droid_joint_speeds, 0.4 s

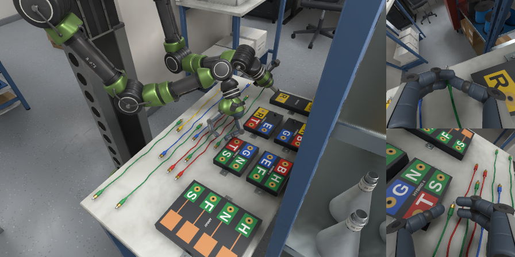R joints -39 19 91 144 89 -15, 539 -41 45, 7 -71 -70, -84 -42 33, 19, tips 0 -19 129, 12 17 130, -12 18 131. L joints -2 4 110 155 78 -44, 536 356 48, -1 76 -65, 88 -30 -36, 0, tips 0 6 127, 12 -2 128, -12 -13 131. Torso joints 626. Base. Camera 878 -567 689, -48 55 -69, 79 61 -7

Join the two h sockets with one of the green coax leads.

[-0.13, 0.14, -0.29, -0.08, -0.02, 0.16, 0.84, 0.000, 0.000, 0.000, 0.000, 0.000, 0.000, 0.000, 0.000, 0.000, 0.16, 0.14, -0.15, -0.12, 0.07, 0.14, 1.00, 0.000, 0.000, 0.000, 0.000, 0.000, 0.000, 0.000, 0.000, 0.000, 0.000, 0.000, 0.000, 0.000]
